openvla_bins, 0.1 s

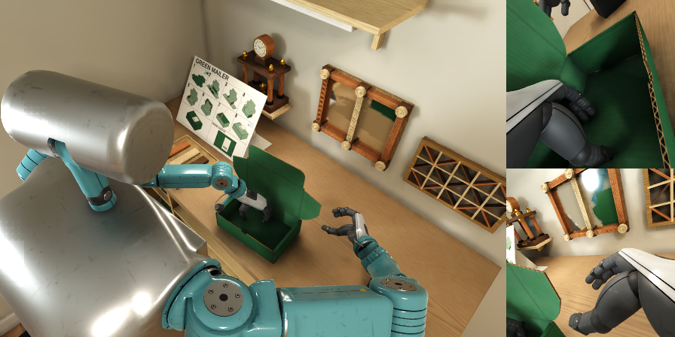R 238 157 1049, -68 -5 73, 61 -58 54, 52, tips 15 13 124, 21 81 126, 4 81 125. L 8 172 1190, 0 69 73, -100 -4 4, 53, tips 15 -11 124, 22 -78 125, 4 -80 125. Base. Camera 1000, 0 -69 -73

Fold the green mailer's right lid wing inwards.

119 120 136 128 128 128 139 128 128 128 128 128 128 128 128 128 128 128 128 128 128 128 137 127 127 128 128 128 128 128 128 128 128 128 128
